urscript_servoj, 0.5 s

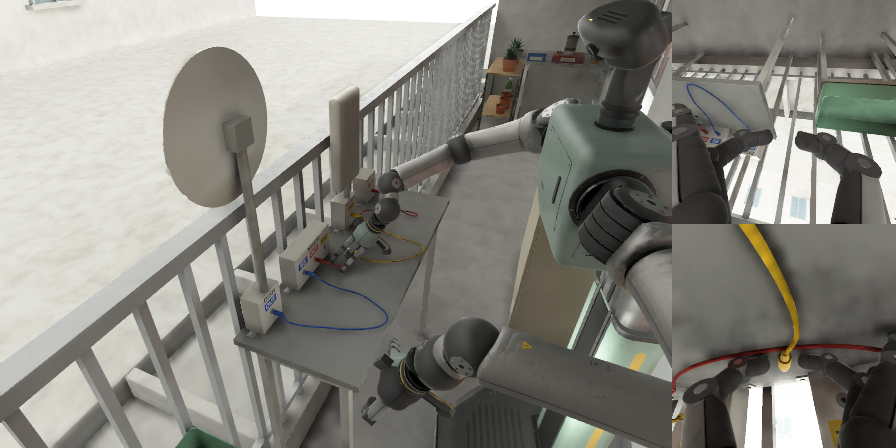R joints 52 41 -72 93 -59 -54 51, 616 -236 3, 49 -15 -86, 36 93 5, 28, tips 0 -24 128, 23 105 126, 0 22 131, -23 101 131. L joints 108 100 -114 125 -56 0 5, 443 400 169, 43 -29 -86, 34 93 -14, 22, tips 0 21 129, 23 -101 131, 0 -19 131, -23 -103 129. Torso joints 759. Base. Camera 386 882 866, 21 -81 -55, -97 -23 -3
servoj([0.9139, 0.7114, -1.2524, 1.6220, -1.0328, -0.9357, 0.8984]) # right
rq_move(198) # right
set_thumb([0.000, -0.024, 0.128]) # right
set_index([0.023, 0.105, 0.126]) # right
set_middle([0.000, 0.022, 0.131]) # right
set_ring([-0.023, 0.101, 0.131]) # right
servoj([1.8876, 1.7468, -1.9868, 2.1762, -0.9797, -0.0068, 0.0909]) # left
rq_move(210) # left
set_thumb([0.000, 0.021, 0.129]) # left
set_index([0.023, -0.101, 0.131]) # left
set_middle([0.000, -0.019, 0.131]) # left
set_ring([-0.023, -0.103, 0.129]) # left
set_torso([0.759])
set_base([0.000, 0.000, 0.0000])

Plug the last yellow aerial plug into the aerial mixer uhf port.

servoj([0.9020, 0.7054, -1.2593, 1.6161, -1.0131, -0.9506, 0.9039]) # right
rq_move(197) # right
set_thumb([0.000, -0.024, 0.129]) # right
set_index([0.023, 0.100, 0.131]) # right
set_ring([-0.023, 0.103, 0.128]) # right
servoj([1.8875, 1.7438, -1.9875, 2.1741, -0.9791, -0.0064, 0.0920]) # left
set_index([0.023, -0.103, 0.129]) # left
set_ring([-0.023, -0.102, 0.130]) # left
set_base([0.000, 0.000, -0.0001])
